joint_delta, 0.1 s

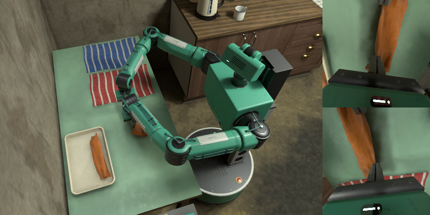R joints 97 49 -98 102 95 -86 -36, 590 -252 859, -1 2 -100, 100 -2 -1, 2. L joints 98 2 -100 78 102 -80 -17, 584 -112 859, -2 -4 -100, -100 2 2, 2. Torso joints 498. Base. Camera 721 729 2139, -20 -56 -80, -95 31 2

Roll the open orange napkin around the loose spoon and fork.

R494487486474494517486498 L487494495474491506481499 B500500500
